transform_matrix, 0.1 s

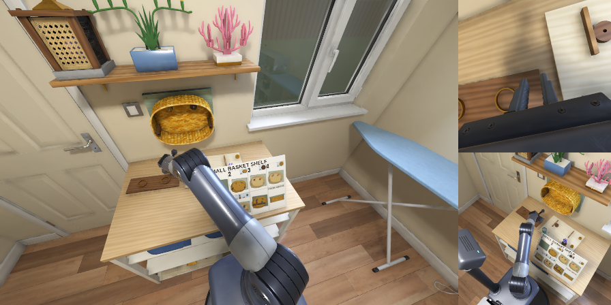R 718 301 66, 51 -1 -86, -1 -100 0, 23. Base. Head -14 43. Camera 22 134 810, 71 -18 -68, -25 -97 0
matrix: 0.863 -0.014 0.505 0.718 -0.013 -1.000 -0.006 0.301 0.505 -0.002 -0.863 0.066; gripper: 0.023
base: 0.000 0.000 0.000
head: -0.250 0.746

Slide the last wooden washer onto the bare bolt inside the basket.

matrix: 0.866 0.021 0.500 0.743 0.020 -1.000 0.008 0.248 0.500 0.003 -0.866 0.066; gripper: 0.014
head: -0.252 0.746
